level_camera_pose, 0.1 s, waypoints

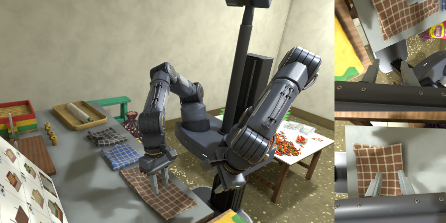R 17 531 617, 19 97 -12, -73 6 -69, 34. L 188 474 588, -14 88 46, -22 -48 85, 45. Base. Camera 1390, 3 39 92, 100 -7 0
R504633404519597488427506431034 L547618397486588546478452585045 B500500500

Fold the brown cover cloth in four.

R507634398519597487427505431034 L547618396480586547468449580045
